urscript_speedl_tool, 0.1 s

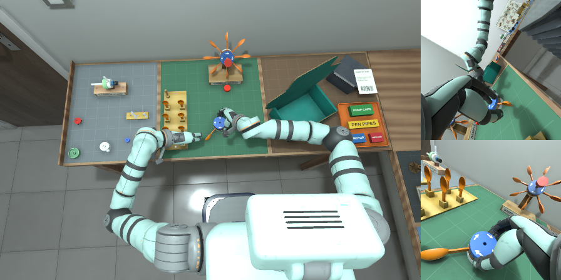R 44 937 339, -38 92 -8, -18 1 98, 49, tips 14 6 105, 17 68 105, 4 67 105. L -65 888 250, 34 91 24, -92 38 -10, 22, tips 13 -22 104, 18 -56 105, 3 -56 105. Base. Camera 967, 0 96 27, 100 0 0

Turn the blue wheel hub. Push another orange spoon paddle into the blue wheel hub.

speedl(in_tool([0.000, -0.002, -0.004, -0.42, 0.00, 0.92]), a=5) # right
rq_move(147) # right
set_thumb([0.000, 0.000, 0.000]) # right
set_index([0.000, 0.000, 0.000]) # right
set_middle([0.000, 0.000, 0.000]) # right
speedl(in_tool([-0.034, 0.071, -0.090, 0.15, 0.41, -1.04]), a=5) # left
rq_move(186) # left
set_thumb([0.000, 0.000, 0.000]) # left
set_index([0.000, 0.000, 0.000]) # left
set_middle([0.000, 0.000, 0.000]) # left
set_base([0.000, 0.000, 0.00])
